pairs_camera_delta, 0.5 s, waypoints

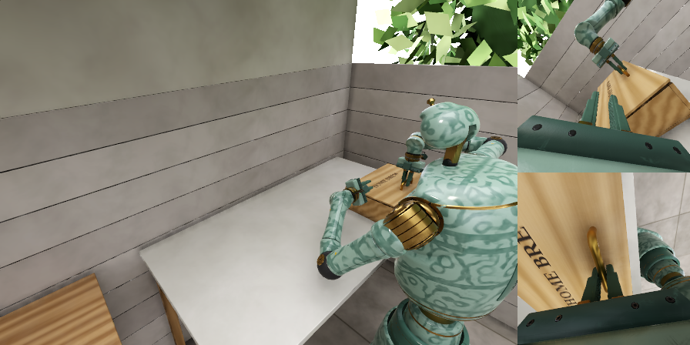R 730 53 1335, -7 94 33, 61 30 -73, 12. L 501 57 1223, 79 -29 54, 33 94 2, 19. Base. Camera 827, -5 -90 -44

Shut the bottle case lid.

R: position x=-1 y=+2 z=+3 rotation rx=+0.0 ry=+0.4 rz=+0.3 grip=-12 | L: position x=+0 y=+0 z=+0
